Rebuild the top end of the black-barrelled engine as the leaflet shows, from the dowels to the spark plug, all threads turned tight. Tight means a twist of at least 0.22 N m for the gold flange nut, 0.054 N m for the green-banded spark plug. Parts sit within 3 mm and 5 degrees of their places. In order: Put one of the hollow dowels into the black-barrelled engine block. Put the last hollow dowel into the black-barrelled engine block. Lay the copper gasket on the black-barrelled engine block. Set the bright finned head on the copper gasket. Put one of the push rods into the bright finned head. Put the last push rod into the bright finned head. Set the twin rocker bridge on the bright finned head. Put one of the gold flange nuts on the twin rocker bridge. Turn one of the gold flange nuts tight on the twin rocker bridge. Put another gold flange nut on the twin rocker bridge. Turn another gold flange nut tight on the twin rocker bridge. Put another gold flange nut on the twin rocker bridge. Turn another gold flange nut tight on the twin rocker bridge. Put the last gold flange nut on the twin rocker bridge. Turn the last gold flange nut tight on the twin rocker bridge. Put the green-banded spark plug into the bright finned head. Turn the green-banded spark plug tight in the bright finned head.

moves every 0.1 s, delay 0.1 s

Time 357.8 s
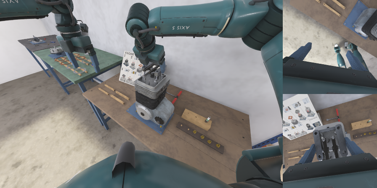C543 R515556354531585541578501438088e569506310 L438551347500600500594500465110e400501282 E493543

R499511500
R500513500
R500518500
R500521500499500501500
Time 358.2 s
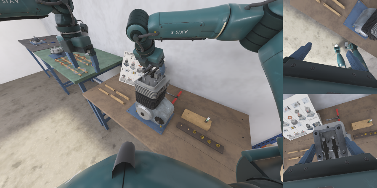C543 R515558355532585542578502438089e569508311 L438551347500600501594500465110e400501283 E493543

R500524500
R500525500
hold
R500521500
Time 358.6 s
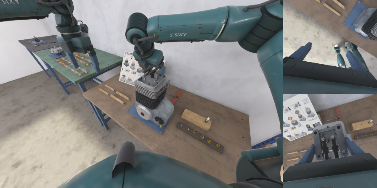C543 R515559355533584544578502438088e569508311 L438551347500600501594500465110e400501283 E493543

hold
R500519500
R500515500
R500510500
R500506500
R501501501
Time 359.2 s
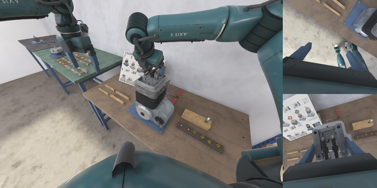C543 R515559355532584543578502438089e569508311 L438551347500600500594500465110e400501283 E493543

R500497502499500501500
R500494503501500501500
R499494502
hold
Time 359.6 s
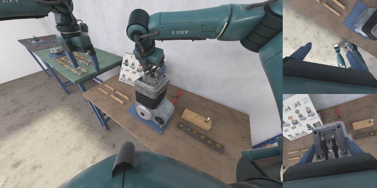C543 R515557355531585543578503438089e569508310 L438551347500600500594500465110e400501282 E493543

R500499500501500500500
hold
hold
R500502499500500499500
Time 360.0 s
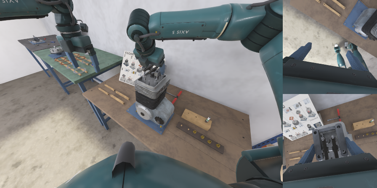C543 R515557355531585544578504438089e570507310 L438551347500600500594500465110e400501282 E493543

R500505499500500498500
R500509500
R500510500
R500512499
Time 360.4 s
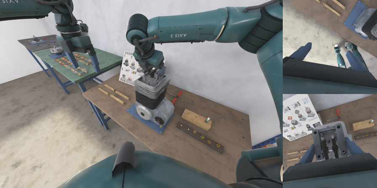C543 R515560355532584544578502438089e569508311 L438551347500600500594500465110e400501282 E493543

R500511499
R499509499
R499507499
hold
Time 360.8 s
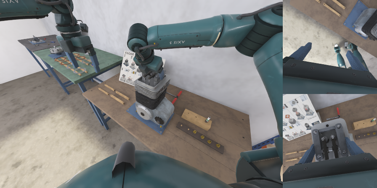C543 R515565355532584544578502438089e569511312 L438551347500600500594500465110e400501282 E493543

hold
R500501500500500500515
hold
hold
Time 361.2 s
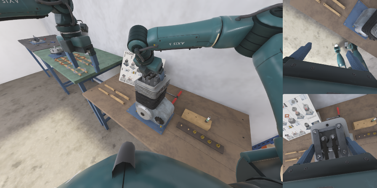C543 R515566355532584544579502438099e569511312 L438551347500600500594500465110e400501282 E493543

hold
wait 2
R500490500
R501479499500500500460
R506469496499496500460e510483490
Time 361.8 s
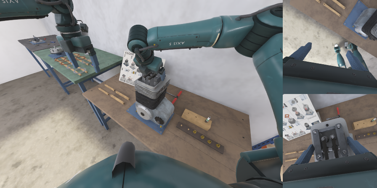C543 R515564355532584544579502438104e569510312 L438551347500600500594500465110e400501282 E493543

R514465492498491501460
R528474483497487502460
R541488476496483502460
R547501472496479501460
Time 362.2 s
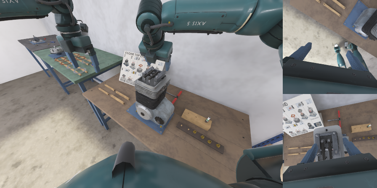C543 R522551351525586545586502448075e580505306 L438551347500600500594500465110e400501282 E493543

R548512470495476501460
R549520469493473501465
R548526469492470500500
R546531469491467499500
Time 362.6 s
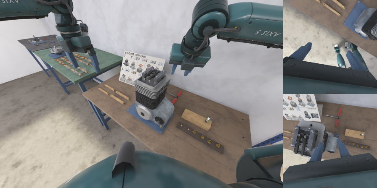C543 R542555338506589545598502482039e609515290 L438551347500600500594500465110e400501282 E493543

R543534469490465497500
R542537470490463496500
R541539472491462496500
R540541472491462495500
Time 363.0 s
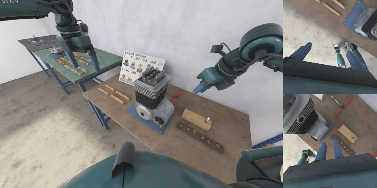C543 R561569324487594531594501534022e628533265 L438551347500600500594500465110e400501282 E493543

R539543473492461493500
R538546475494462492500
R536547477495464492500e501514470
R535549478496467492500
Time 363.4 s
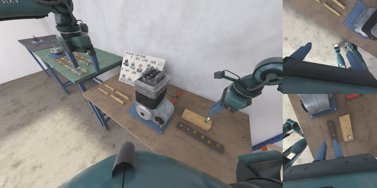C543 R578589312483598512560501580022e631542245 L438551347500600500594500465110e400501282 E493543

R532550481497470493500
R530553482498472493500
R529553484499475494500
R525551486500478495500e499500495
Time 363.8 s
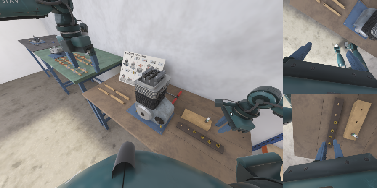C543 R593612302491600501518501598022e631545236 L438551347500600500594500465110e400501282 E493543

R521549488501481495500
R516538492501486496500
R510525494500491498500
R504512497
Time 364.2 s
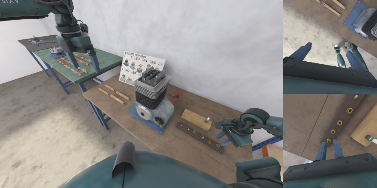C543 R603633296498600500489500599022e631544236 L438551347500600500594500465110e400501282 E493543

hold
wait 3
R500500501
hold
hold
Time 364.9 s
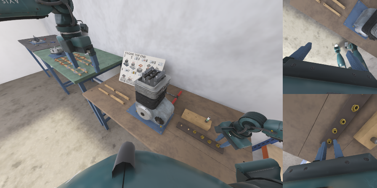C543 R604636296499600500486500599022e631543237 L438551347500600500594500465110e400501282 E493543

hold
R502505499500500499500e501496504
R504510498e501495506
R503512498500500499500e501496507
R501511499e500498508
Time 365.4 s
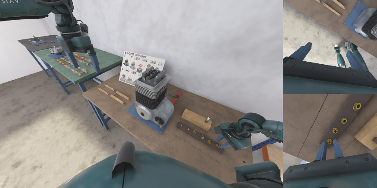C543 R605638295500600500486500599022e632542239 L438551347500600500594500465110e400501282 E493543

R500509500e500499507
R500506500e501499505
R500503500
R500501500
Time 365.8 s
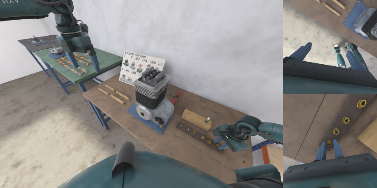C543 R605642295500600500486500599022e632542242 L438551347500600500594500465110e400501282 E493543

hold
R500500500500500500486
R500500500
hold
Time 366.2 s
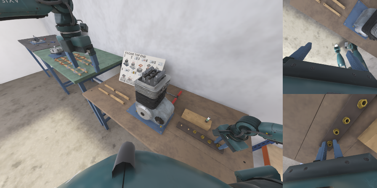C543 R605642295500600500486500599016e632541242 L438551347500600500594500465110e400501282 E493543

hold
hold
R500500500500500500495
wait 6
R499489500500498500500
R496475502500496500500
R489460506501491500500
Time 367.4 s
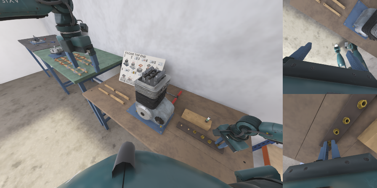C543 R605640295500600500485500599011e631541241 L438551347500600500594500465110e400501282 E493543

R481449511500485500500
R474446515499482499500
R468446518500479499500
R464447520500476500500
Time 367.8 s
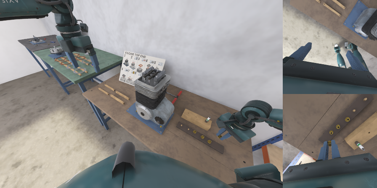C543 R597619300500600501465500594011e631541238 L438551347500600500594500465110e400501282 E493543

R462448521499473500500
R460450522499471500500
R458451523500468500500
R457453524500466500500e485484554 Le500500501
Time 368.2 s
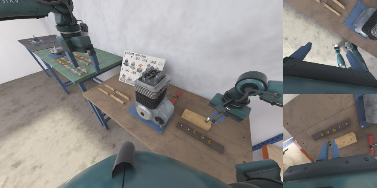C543 R581596309500600501432499573011e631540253 L438551347500600500594500465110e400501282 E493543

R456454525500465500500
R455455526500464500500
R454457526499464500500
R452459527500465500500
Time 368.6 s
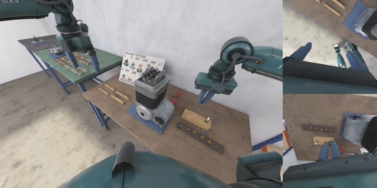C543 R562576321499600501404499528011e622532277 L438551347500600500594500465110e400501282 E493543

R451462527500467500500e459474543
R450465527500469500500
R449468528500472500500
R446472530500474500500
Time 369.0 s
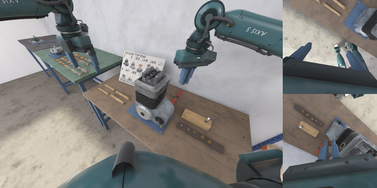C543 R541559333499600500402499478011e604521297 L438551347500600500594500465110e400501282 E493543

R445479531500477500500
R444489531500479501500
R447498530501482501500
R460505523501487500500
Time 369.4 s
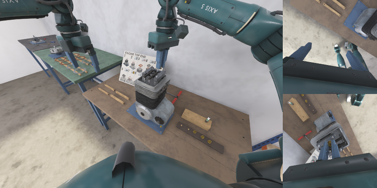C543 R517549347499600499417498444011e579515311 L438551347500600500594500465110e400501282 E493543

R474508515501492500500
R488506508
hold
R500500501500500500500
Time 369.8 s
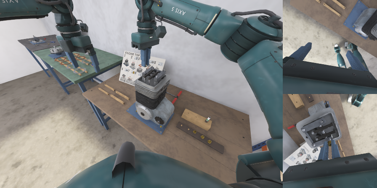C543 R504551354499600499426499433011e565516314 L438551347500600500594500465110e400501282 E493543

hold
hold
R500506501
R500511502
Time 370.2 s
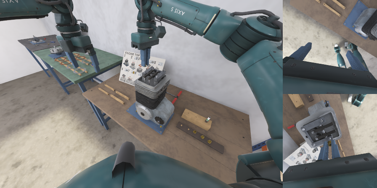C543 R504551354499600499426499433011e564516314 L438551347500600500594500465110e400501282 E493543

R500513501
R500512500
R500510500e501501501
R500507501
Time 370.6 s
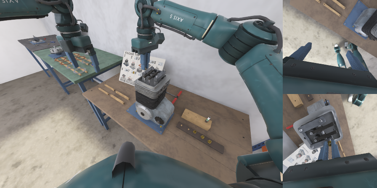C543 R504556355499600499426499433011e565518315 L438551347500600500594500465110e400501282 E493543

R500505500
R500505500
hold
hold
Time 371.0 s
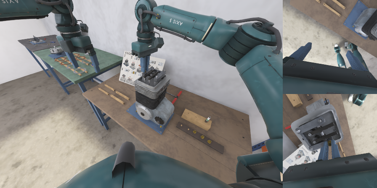C543 R504559355499600499426499433011e566519315 L438551347500600500594500465110e400501282 E493543

R500502500500525500500
R500502500500549500500
R499502500500558500500
R499502500500559500500
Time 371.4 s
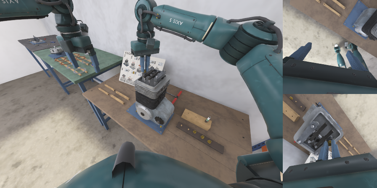C543 R504559355499600500403499474011e566518315 L438551347500600500594500465110e400501282 E493543

R499502500499560500500e499493498
R499502500499559500500
R499502500500559500500
R499502501500559500500
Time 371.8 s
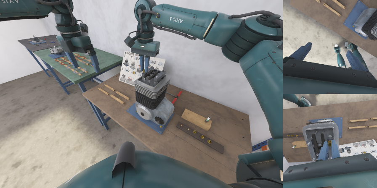C543 R503559355499600499420499559011e565516314 L438551347500600500594500465110e400501282 E493543

R499502501500559500500
R500502501500560500500
R500502501500560500500e499492497
R500502501500560500500
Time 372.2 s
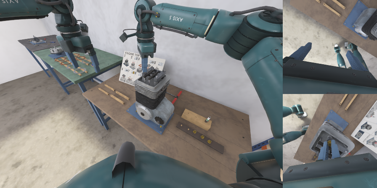C543 R503558355498600500496500600011e565514314 L438551347500600500594500465110e400501282 E493543

R500502501499559500500
R500502501499559500500
R500502500500559499500
R500502500500560499500e498490496
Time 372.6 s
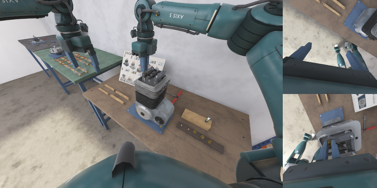C543 R503558355498600499576502566011e565510312 L438551347500600500594500465110e400501282 E493543

R500502500500559500500
R501503500500559500500
R501503500499559499500
R501503500499559499500
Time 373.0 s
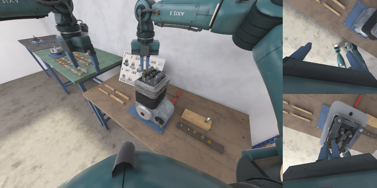C543 R504558356498600500598502482011e564506311 L438551347500600500594500465110e400501282 E493543

R501503499500560500500
R500503499500559499500e497490495
R500503499499559499500
R500503499499555499500
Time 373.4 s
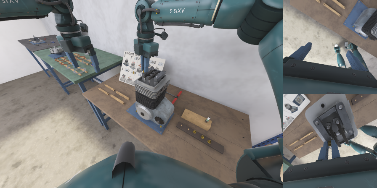C543 R504558356498600500547501412011e563503309 L438551347500600500594500465110e400501282 E493543

R500503499499535500500
hold
hold
hold
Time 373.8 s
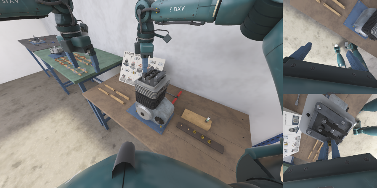C543 R504558355498600500507500400011e562500308 L438551347500600500594500465110e400501282 E493543

R500500500500500500500
hold
hold
hold
R500500500500500500510
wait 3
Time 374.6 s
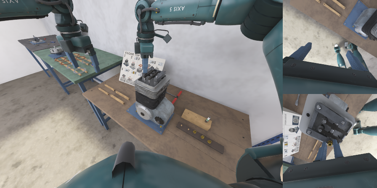C543 R504558355498600500507500400021e562500308 L438551347500600500594500465110e400501282 E493543

R500500500500491500500
R499500501500468500500
R499500501500449500500
R499500500500442500500
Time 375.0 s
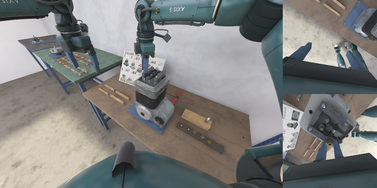C543 R504558355498600500529500404021e563502309 L438551347500600500594500465110e400501282 E493543

R500500500500442500500
R499500500500442500500
R500500500500441500500
R500500500500442501500
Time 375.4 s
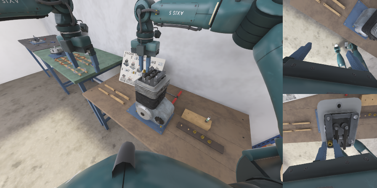C543 R503558355499600499593501462021e564506311 L438551347500600500594500465110e400501282 E493543

R500500499500441501500e502505502
R500500499500441500500
R500500500501441500500
R500501500500442500500
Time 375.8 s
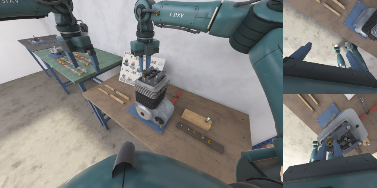C543 R503558355499600499587501548021e564509312 L438551347500600500594500465110e400501282 E493543

R500501500500442500500
R500500500500440500500
R500500500500441500500
R500500500500441500500
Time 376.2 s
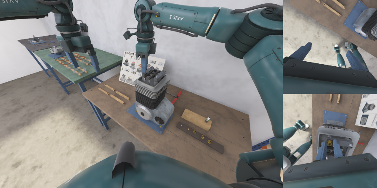C543 R503559355499600500517501599021e565513313 L438551347500600500594500465110e400501282 E493543

R501500500500441500500e501503501
R501500500500441500500
R500500500500442500500
R500500501500441500500
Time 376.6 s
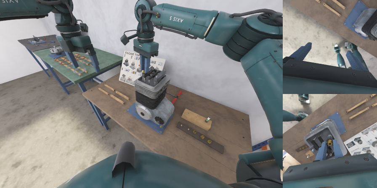C543 R504558355499600500434499575021e565515314 L438551347500600500594500465110e400501282 E493543

R500500501500441500500
R500500500500441500500
R500500500500441500500
R500500500500442500500
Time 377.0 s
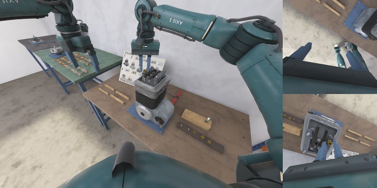C543 R504559355499600500400499495021e565518315 L438551347500600500594500465110e400501282 E493543

R499500500500450500487
R500500500500473500500
hold
hold
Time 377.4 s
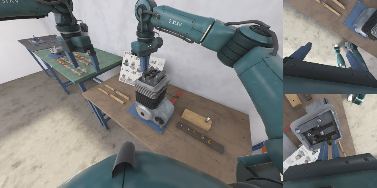C543 R503559355498600499426498433012e565520316 L438551347500600500594500465110e400501282 E493543

R501501501500510499500e499495499
R501501500500533499496
R501501500500552500500
R501501500500558500500
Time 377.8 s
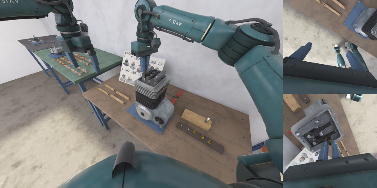C543 R504559355499600499413499451011e565519315 L438551347500600500594500465110e400501282 E493543

R501501500500558500500
R500501500500559500500
R500501500500559500500e500493498
R500501500500559500500
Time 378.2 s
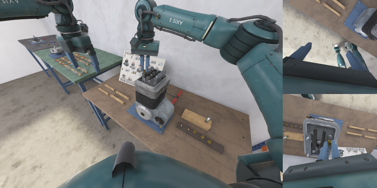C543 R504559355499600500407499536011e565517315 L438551347500600500594500465110e400501282 E493543

R500501500499559500500
R500501500499558500500
R499501500500559500500
R499501500500559500500e499491497
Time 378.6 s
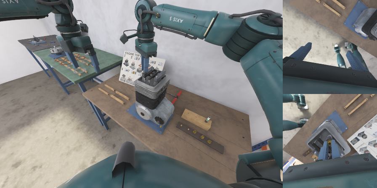C543 R504559355498600499470500595011e565515314 L438551347500600500594500465110e400501282 E493543

R499500500500559500500
R499501500500559499500
R499501500500559500500
R499501501500559500500
